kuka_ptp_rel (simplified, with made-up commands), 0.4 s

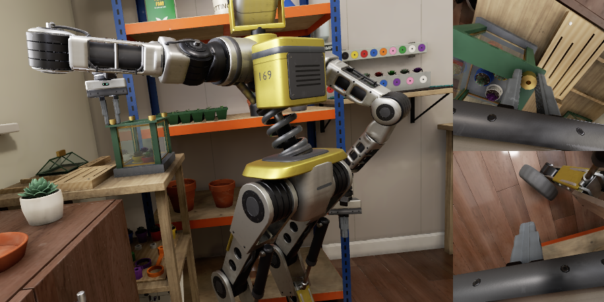R joints -58 11 4 100 -158 48 -150, -24 -270 528, -9 11 -99, 64 77 3, 0. L joints 134 81 -120 121 -78 99 17, 336 353 1007, 0 0 -100, 37 93 0, 21. Torso joints 380. Base. Camera -625 618 1033, 81 -57 -17, -59 -80 -10

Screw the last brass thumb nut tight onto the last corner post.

R: PTP_REL {A1 0.10, A2 0.00, A3 -0.03, A4 -0.18, A5 0.01, A6 -0.07, A7 -0.03}
R: GRIP(0.3)
L: PTP_REL {A1 0.47, A2 0.01, A3 -0.70, A4 -0.13, A5 0.20, A6 -0.25, A7 -47.77}
L: GRIP(14.9)
